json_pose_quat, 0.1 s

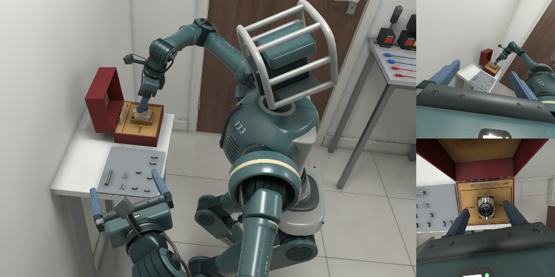R 442 -158 125, 32 2 -95, 18 -98 4, 76. L 351 383 347, 46 -88 -13, -88 -47 10, 110. Base. Camera 204 858 946, 0 -73 -68, -99 -9 9
{"right": {"position": [0.442, -0.158, 0.125], "rotation": [0.007, 0.983, 0.092, 0.162], "gripper": 0.076}, "left": {"position": [0.351, 0.383, 0.347], "rotation": [0.371, 0.661, -0.358, 0.545], "gripper": 0.110}, "base": [0.000, 0.000, 0.000]}

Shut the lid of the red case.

{"right": {"position": [0.451, -0.157, 0.151], "rotation": [0.026, 0.965, 0.204, 0.160]}}
